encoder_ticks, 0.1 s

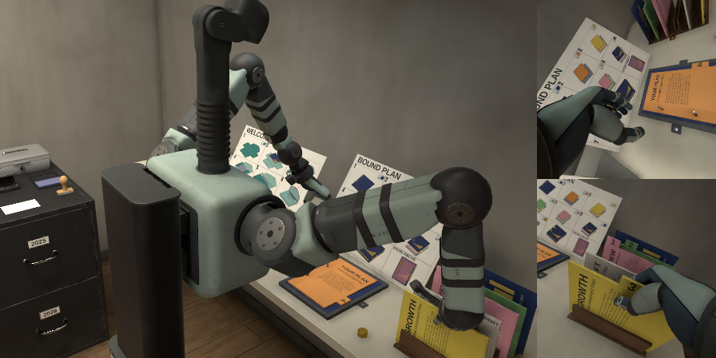R joints 143 46 -32 120 -43 3 -43, 430 -324 134, 12 50 -86, 99 -3 12, 0, tips 13 32 104, 17 44 105, 4 44 105, -10 44 103. L joints 139 2 -8 113 -29 -2 -33, 494 151 166, -11 -4 -99, -80 59 7, 35, tips 13 -16 104, 18 -63 105, 3 -64 105, -10 -64 102. Torso joints 737. Base. Camera -439 -806 843, 57 72 -39, 79 -61 3
3670,2567,1683,3413,1564,2084,1560,0,13,32,104,17,44,105,4,44,105,-10,44,103,3627,2072,1962,3329,1721,2020,1668,35,13,-16,104,18,-63,105,3,-64,105,-10,-64,102,737,0,0,2048

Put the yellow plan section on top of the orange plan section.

3681,2559,1678,3418,1565,2083,1568,0,17,61,89,16,27,97,4,37,101,-10,37,100,3627,2072,1961,3329,1721,2020,1667,35,13,-16,104,18,-63,105,4,-64,105,-10,-64,102,737,0,0,2048
